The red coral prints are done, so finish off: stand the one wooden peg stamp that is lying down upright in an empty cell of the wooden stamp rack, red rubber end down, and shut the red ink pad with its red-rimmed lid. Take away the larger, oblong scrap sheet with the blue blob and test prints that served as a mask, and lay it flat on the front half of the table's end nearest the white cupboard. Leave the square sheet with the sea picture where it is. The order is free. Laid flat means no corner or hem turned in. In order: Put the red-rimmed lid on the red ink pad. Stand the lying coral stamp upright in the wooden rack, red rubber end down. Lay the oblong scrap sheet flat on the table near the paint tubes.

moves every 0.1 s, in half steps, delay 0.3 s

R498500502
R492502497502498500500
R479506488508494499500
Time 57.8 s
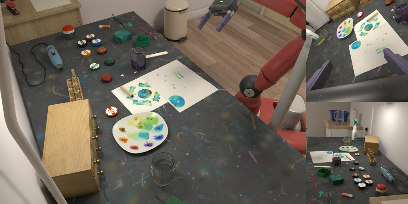C544 R550631486440554440453536580110e653630477

R460510477512492499500
R443514467514490499464
R428518456514488499500
R420520451512490501500
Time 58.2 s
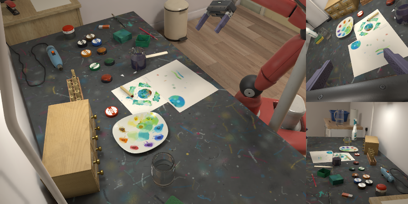C544 R547632484442556441450533580110e651630477

R415522449510492501500
R415522447510492499500
R415522447510492499500
R415524445508494501500
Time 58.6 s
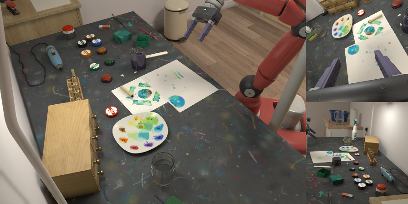C544 R531636475447562443444526579074e643626481

R417524445508494501500
R417524447508494501500
R417524449508494501500
R417526447508494501500
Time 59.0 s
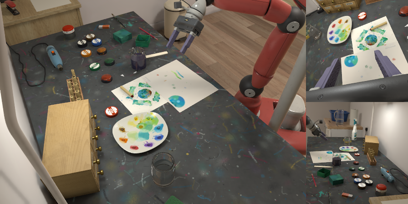C544 R514641463450566444440520578074e629622485

R417528445508494501500
R417528447506494499500
R419530449506494499500
R419532449508494501500
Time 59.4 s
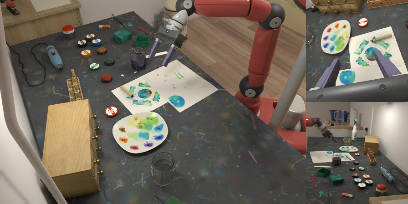C544 R498646452453570446437516576074e611621491

R423532446510494501500
R423534446508494501500
R423538448508492501500
R423544450510492501500
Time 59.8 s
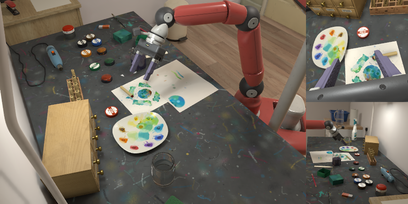C544 R478654439456573448433511573074e590625495

R432548452512492501500
R440550455512492501500
R453546466510492501500
R466540475508492501500
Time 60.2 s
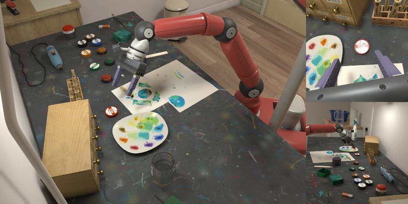C544 R462663428459577452429506570074e568634490

R483526487506494501500
R494510497
hold
hold
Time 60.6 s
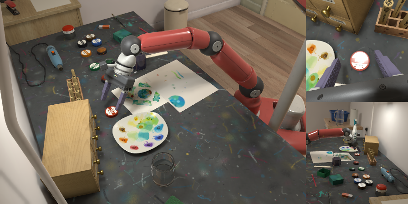C544 R453672421461580455425501566074e554645482

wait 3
R504496502
hold
R504496502
hold
hold
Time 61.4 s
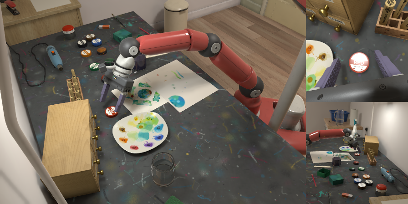C544 R452673421461581455424500565074e553646481

R502506502
R502516502
R500526500
R500530500
R500528500
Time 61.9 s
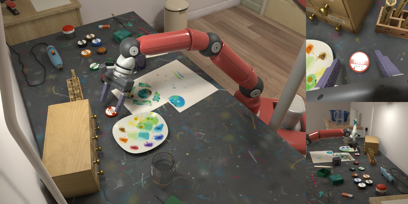C544 R452674421462581455424500565074e553646482

R502520502500500500460
R502512502500500500460
R502504502500500500460
R502498500500500500460
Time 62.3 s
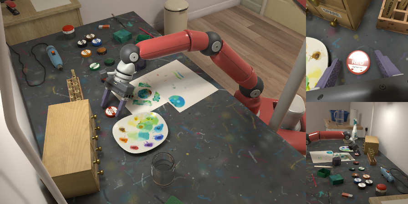C544 R452680420462581455424500565074e553645483

R502498500500500500490
R502498500500500500490
R502498502500500500490
hold
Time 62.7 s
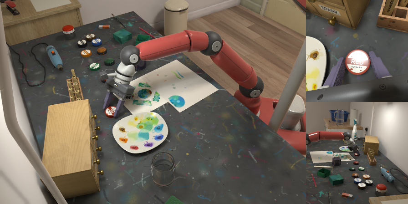C544 R452682420462581455424500565051e553645483

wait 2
R501488514500504500500
R500478526500508500500
R500470544500512500500
R499472556500512500500
R496478571500512500500
R495484579500512500500
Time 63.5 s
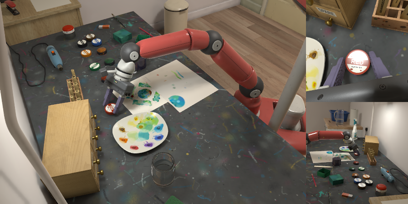C544 R451679424460581457427500568051e554644483

R495490583500512500500
R495494583500512500500
R495498579500514500500
R496502571500514500500e510492527
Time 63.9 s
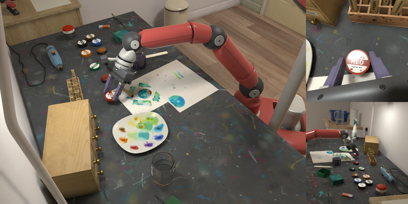C544 R450675439457581461433500575051e558641488

R497502556500512502500e508494521
R498502542500510502500
R500502522500508500500
hold
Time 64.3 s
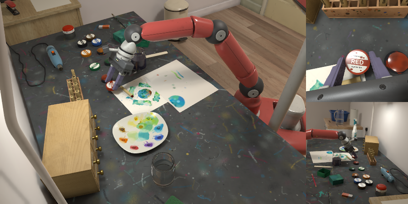C544 R449675454453581465441501581051e561638494

R502496502
hold
R500496504
R493498517506500503500
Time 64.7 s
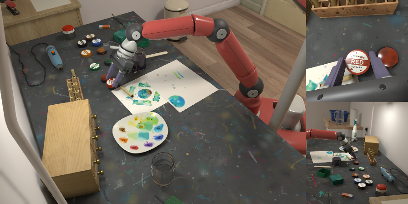C544 R448676458451581467444500583051e562637496

R484500529511500507500
R477500540515500511500
R472502547517500513500
R476506542517500511500
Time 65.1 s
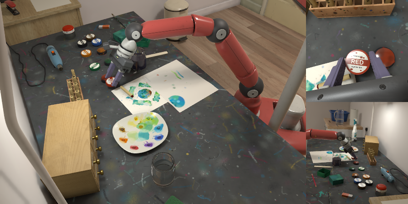C544 R447676460450581469444497583051e562638496

R479508538517500511500
R484504529
R488502523
R492504519496500498500
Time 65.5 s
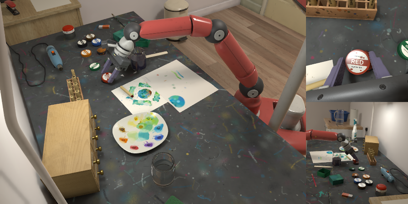C544 R441677469444580479445483582051e560639496

R495502512489500493500
R497502508481500488500
R498506504477500484500
R500512504481500488500
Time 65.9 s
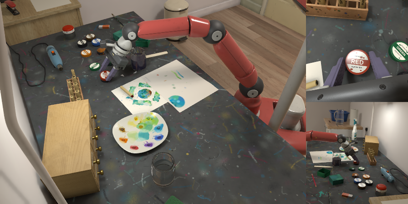C544 R439678473443580480445482582051e559640497

R502518502489500491500
R502526500497500492500
R500538500503500492500
R500544500505500492500
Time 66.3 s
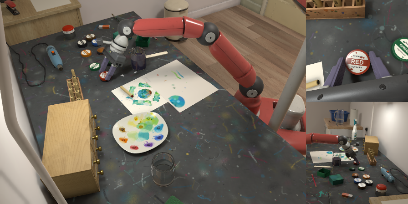C544 R438679474450581469444497583051e553644501

R500550500505500490500
R500552500
hold
hold
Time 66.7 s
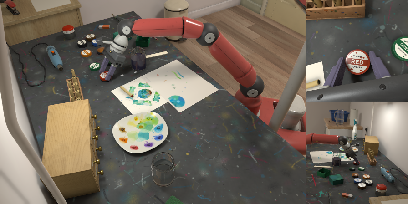C544 R438680474451581468444499583051e552646501

R502530500501498494500
R502510502498498498500
R502494502498500500500
R502482502500500500500
R506480497
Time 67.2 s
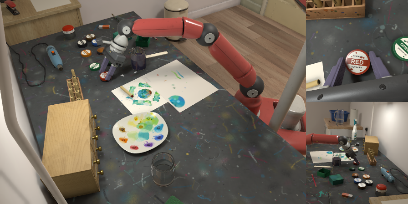C544 R438680474451581468444500583051e552646501

R510486495
R508502495
R504514500
R502510502
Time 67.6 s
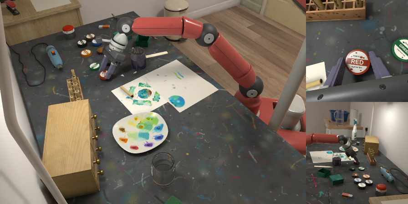C544 R438677474452581467444500583051e552646501

R502502502
hold
hold
R502498502500500500512
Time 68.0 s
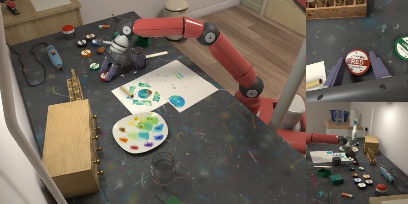C544 R439679473452581467444500583051e553644501

hold
hold
hold
hold
hold
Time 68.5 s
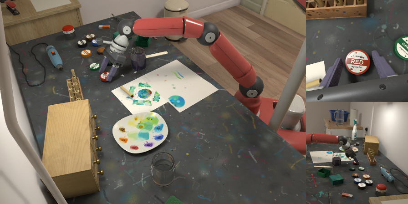C544 R439679473452581467444500583063e553644501

R504490500500498500500
R506480499500494500500
R510470497500488502500
R516464495500480502500
R525462488500472500500
R533466481500464500484
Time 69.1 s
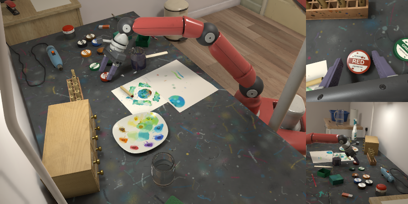C544 R439677473453581466442500581063e553645501

R540476473500462500500
R545484466498462500500
R547490460498460498500
R547498460500460498500
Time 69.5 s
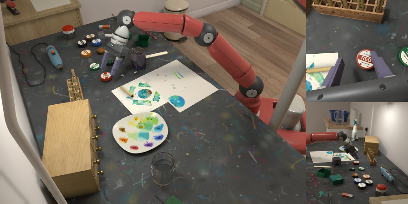C544 R443671471459581458428500569057e552646502

R543508458500460500500e492508505
R539512463500462500500
R532516471500464500500
R526518476500466500500
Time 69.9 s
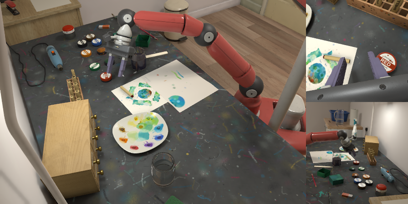C544 R452669463473581448411500546047e552646503

R519516484498470500500
R511512493500478500500
R506508497500488500500
hold
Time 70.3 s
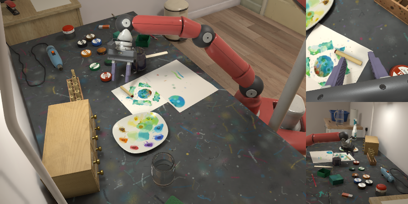C544 R460673455489581442402500518047e550648503

hold
hold
R504506500
R506516499
R508522497
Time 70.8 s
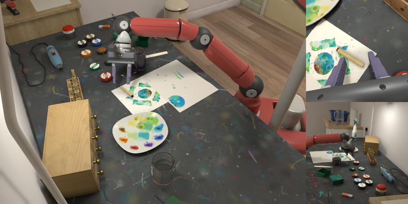C544 R460674454494581442401500511047e547651503

R506522497
R506522497
R506520497500500500460
R506512497500500500460
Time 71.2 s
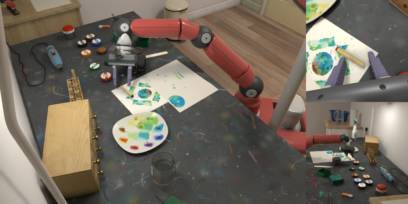C544 R461677454494581442401500511047e549649504

R502502500500500500462
R502486502
R502474502
R502478502
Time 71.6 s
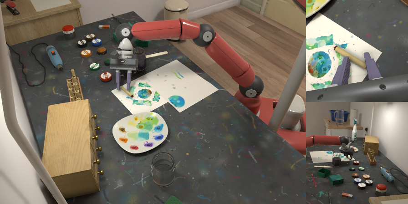C544 R462682453494581442401500511024e550648505

R502490500
hold
hold
hold
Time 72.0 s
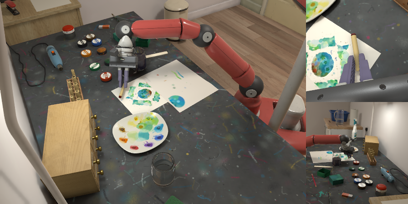C544 R462678453494581442401500511010e550648504

hold
R506492503504496506500
R509486507509490511500
R513478509513486515500
R513476511516482519500
R511474511520478522500
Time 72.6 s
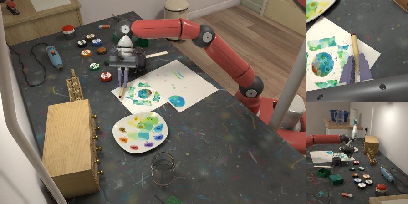C544 R462678453494581442401500511010e550648503

R507472513520478522500
R503472514520478522500
R499474514520478524500
R497474514522478524500
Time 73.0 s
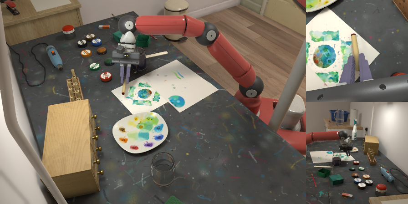C544 R464674455490586449401487499010e553645502

R493476515522478524500
R489478513520478524500
R487478513520478524500
R483478513520478524500
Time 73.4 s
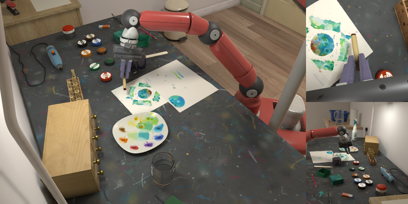C544 R463668458481590462407471477010e556642499

R481480514520478524500
R477482512520478524500
R475484512522478524500
R473484510522478524500
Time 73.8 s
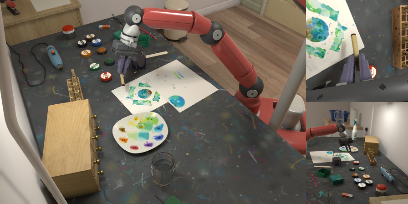C544 R461664460472591471417461460010e557641497

R471486511520478524500
R471486511520478524500
R469486511520478524500
R466488507520478524500
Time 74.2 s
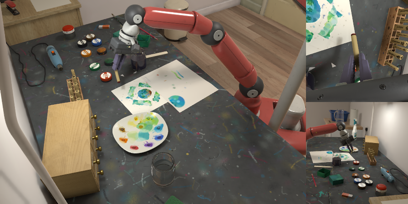C544 R455661463459589480435456439010e558641496

R464490505520478522500
R462492505520478522500
R462490503520478524500
R462492501520478524500e491508509
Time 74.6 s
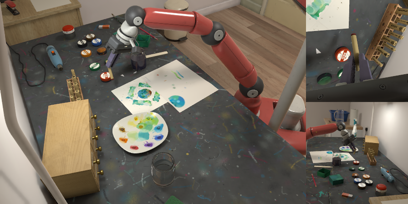C544 R447658464446583485454456423010e558641495

R460494501520478524500
R458496500520478524500
R460496497520476524500
R459496493520476524500
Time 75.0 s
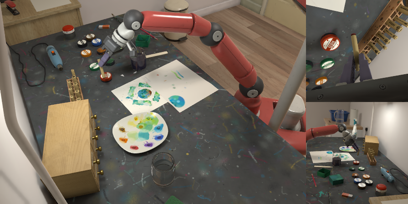C544 R439657464435575487475463411010e556642496

R457498494520478524500
R457498490520478524500
R459500487520478524500
R461502487520478524500
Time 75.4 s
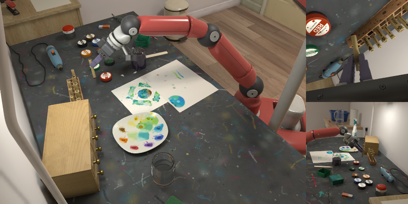C544 R431657464427567486493473404010e554644497

R463502489518480523500
R469500491514484519500
R477500492511488513500
R490498495507494507500
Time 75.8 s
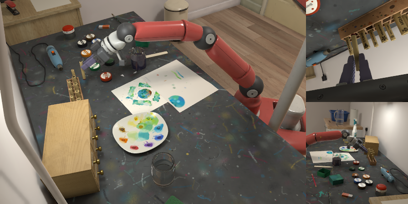C544 R420657461418554482515490402010e550648497

hold
hold
hold
hold
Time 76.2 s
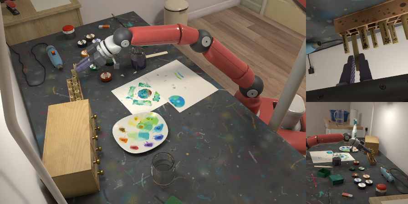C544 R415658459415547479525500403010e546651497

hold
R500504500
R496512500
R498520500498498502500
R500524502498498504500
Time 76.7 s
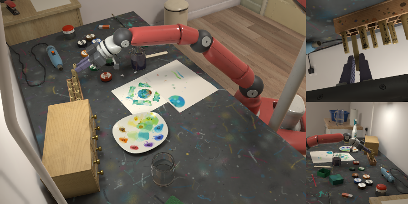C544 R415658459414547479524500403010e547651497

R502526502
R500530500
R498526500502500496500
R498518500501500492500
